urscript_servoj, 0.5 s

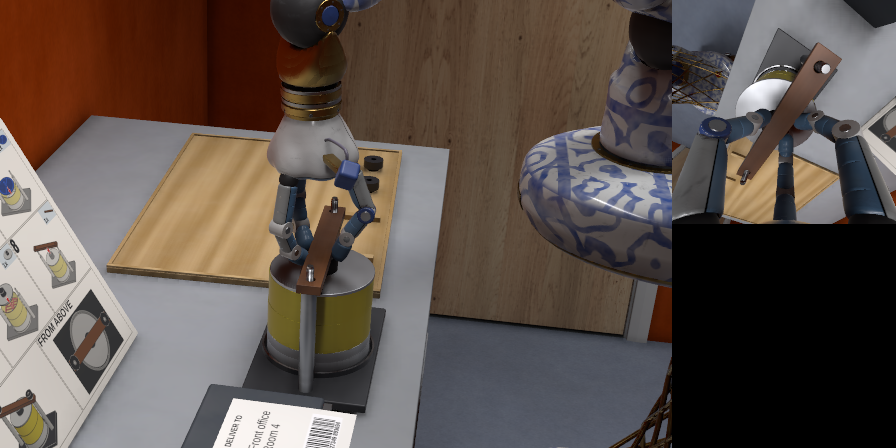R joints -48 47 -4 69 6 66 41, 452 409 940, -6 0 -100, 100 1 -6, 26, tips 0 -24 147, 16 12 145, -15 12 145. Torso joints 535. Base. Camera 309 1409 1459, 11 -89 -44, -99 -14 5
servoj([-0.8312, 0.8147, -0.0762, 1.2113, 0.1062, 1.1587, 0.7221])
rq_move(208)
set_thumb([0.000, -0.024, 0.147])
set_index([0.016, 0.012, 0.145])
set_middle([-0.015, 0.012, 0.145])
set_torso([0.535])
set_base([0.000, 0.000, 0.0000])

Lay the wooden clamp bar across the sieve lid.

servoj([-0.8310, 0.8141, -0.0759, 1.2124, 0.1064, 1.1571, 0.7215])
rq_move(193)
set_thumb([0.000, -0.030, 0.147])
set_index([0.021, 0.015, 0.146])
set_middle([-0.021, 0.015, 0.145])
set_base([0.000, 0.000, 0.0006])
